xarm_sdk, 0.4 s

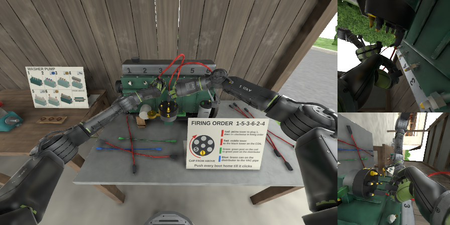R 616 -31 354, 64 45 -62, -48 87 14, 13, tips 15 31 124, 24 58 125, 6 59 125, -10 43 56, -22 42 51. L 691 51 396, 81 -34 47, 26 94 22, 14, tips 15 -33 124, 24 -61 125, 6 -61 125, -10 -43 56, -22 -42 51. Base. Head 0 41. Camera 109 0 676, 75 0 -66, 0 -100 0
right.set_servo_cartesian([615.9, -31.4, 353.8, 167.3, 50.9, -161.0])
right.set_gripper_position(111)
right.move_thumb(14.9, 30.8, 123.9)
right.move_index(24.5, 57.7, 125.3)
right.move_middle(5.5, 59.0, 124.9)
right.move_ring(-10.0, 43.4, 55.8)
right.move_little(-22.1, 42.3, 51.0)
left.set_servo_cartesian([690.7, 50.6, 396.3, 25.1, 58.6, 6.1])
left.set_gripper_position(120)
left.move_thumb(14.9, -32.6, 124.1)
left.move_index(24.3, -60.9, 125.1)
left.move_middle(6.0, -61.3, 124.7)
left.move_ring(-10.3, -42.9, 55.7)
left.move_little(-21.8, -41.7, 51.0)
base.move(0.0, 0.0, 0.0)
head.move(0.0, 41.3)

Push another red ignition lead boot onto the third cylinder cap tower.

right.set_servo_cartesian([615.7, -31.4, 353.9, 167.3, 50.9, -161.0])
right.set_gripper_position(1)
right.move_thumb(18.1, 59.3, 112.0)
right.move_index(20.9, 42.2, 118.6)
right.move_middle(5.0, 44.6, 118.0)
right.move_ring(-10.1, 43.6, 55.6)
right.move_little(-21.7, 42.3, 50.9)
left.set_servo_cartesian([693.0, 51.3, 394.0, 26.0, 58.1, 7.3])
left.set_gripper_position(0)
left.move_thumb(19.9, -61.6, 112.0)
left.move_index(21.8, -48.4, 120.8)
left.move_middle(4.9, -47.4, 118.0)
left.move_ring(-10.5, -42.8, 55.6)
left.move_little(-21.0, -40.8, 51.9)
